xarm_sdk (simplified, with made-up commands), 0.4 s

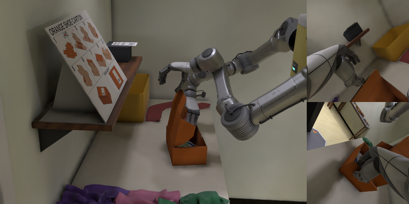R 508 -260 70, 23 18 -96, -23 97 13, 3, tips 17 40 133, 24 60 135, 6 59 135, -11 58 131. L 606 -202 306, 38 -17 -91, -83 37 -41, 54, tips 13 -14 133, 24 -84 135, 7 -85 135, -11 -85 131. Base. Camera 673 1338 803, 0 -94 -35, -100 -1 1
right.set_servo_cartesian([508.0, -259.6, 70.3, 172.4, 15.5, -168.8])
right.set_gripper_position(28)
right.move_thumb(16.9, 39.8, 133.1)
right.move_index(23.6, 60.0, 135.2)
right.move_middle(6.2, 58.9, 135.0)
right.move_ring(-11.3, 58.3, 130.8)
left.set_servo_cartesian([606.1, -201.6, 305.7, -155.6, -0.1, -114.3])
left.set_gripper_position(445)
left.move_thumb(12.6, -13.9, 133.4)
left.move_index(24.5, -84.0, 135.2)
left.move_middle(6.5, -84.8, 135.1)
left.move_ring(-11.1, -84.8, 131.2)
base.move(0.0, 0.0, 0.0)

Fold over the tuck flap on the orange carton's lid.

right.set_servo_cartesian([507.8, -260.3, 61.2, 172.4, 14.9, -168.9])
right.set_gripper_position(0)
right.move_thumb(19.8, 66.6, 121.3)
right.move_index(21.6, 42.9, 128.0)
right.move_middle(5.8, 50.6, 131.0)
right.move_ring(-11.2, 55.0, 129.5)
left.set_servo_cartesian([583.1, -192.5, 288.9, -165.2, -0.2, -105.1])
left.set_gripper_position(443)
left.move_thumb(12.7, -14.3, 134.4)
left.move_middle(6.5, -84.9, 135.0)
left.move_ring(-11.0, -85.0, 131.2)
